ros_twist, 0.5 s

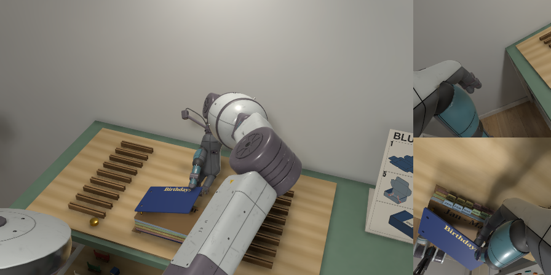R 686 -191 127, -99 13 -4, 1 -20 -98, 0, tips 22 48 153, 33 68 154, 9 65 155. L 632 494 242, 0 0 -100, -100 0 0, 119, tips 21 13 152, 30 -130 154, 6 -130 154. Base. Camera -190 -407 985, 78 16 -61, 21 -98 1

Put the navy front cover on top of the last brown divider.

right_twist: {linear: {x: 0.000, y: 0.000, z: -0.009}, angular: {x: 0.00, y: 0.00, z: 0.00}}
right_gripper: {position: 0.000}
right_thumb: {thumb_x: 0.000, thumb_y: 0.000, thumb_z: 0.000}
right_index: {index_x: 0.000, index_y: 0.000, index_z: 0.000}
right_middle: {middle_x: 0.000, middle_y: 0.000, middle_z: 0.000}
left_twist: {linear: {x: 0.000, y: 0.000, z: 0.000}, angular: {x: 0.00, y: 0.00, z: 0.00}}
left_gripper: {position: 0.119}
left_thumb: {thumb_x: 0.000, thumb_y: 0.000, thumb_z: 0.000}
left_index: {index_x: 0.000, index_y: 0.000, index_z: 0.000}
left_middle: {middle_x: 0.000, middle_y: 0.000, middle_z: 0.000}
cmd_vel: {linear: {x: 0.000, y: 0.000}, angular: {z: 0.000}}
